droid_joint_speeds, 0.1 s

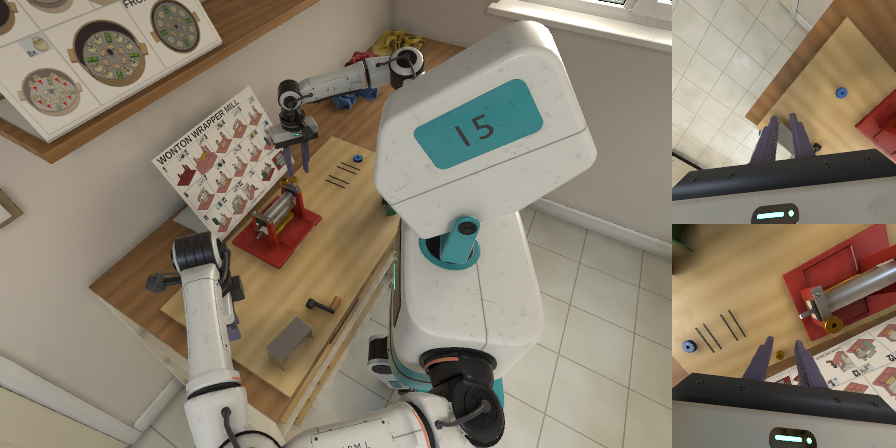R joints -32 119 22 93 -66 77 73, 437 -460 980, -1 0 -100, 86 51 -1, 39. L joints 109 27 -92 92 -73 96 -90, 461 99 1049, 0 0 -100, 40 -92 0, 22. Torso joints 352. Base. Camera 214 401 1773, 8 -64 -77, -99 -12 0

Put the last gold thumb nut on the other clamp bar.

[-0.17, -0.09, 0.12, -0.14, -0.12, -0.05, -1.52, 0.69, 0.00, 0.01, 0.00, 0.01, 0.00, 0.00, 0.00, 0.83, 0.001, 0.000, 0.000, 0.00]
